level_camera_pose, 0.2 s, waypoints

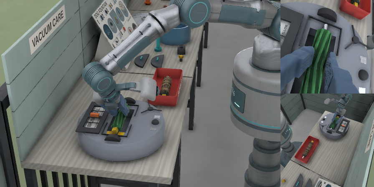R -74 869 1430, 29 81 51, 95 -20 -24, 26. Camera 1815, -1 49 87, 100 2 0
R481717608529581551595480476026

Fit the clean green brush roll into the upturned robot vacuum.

R481718608528581551595482476014
